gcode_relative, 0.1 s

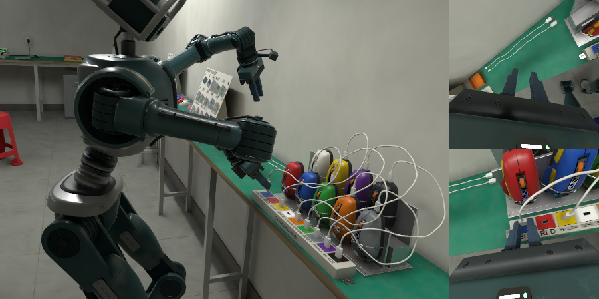R 437 54 866, 66 23 -71, 34 -94 0, 15. L 415 280 1100, 35 29 -89, -38 -83 -41, 26. Base. Camera 266 -1097 1307, 3 96 -28, 100 -1 7

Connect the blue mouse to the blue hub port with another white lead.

T1 G91 G1 X0.5 Y-0.2 Z-2.1 A0.2 B-0.1 C-0.3 S0.0
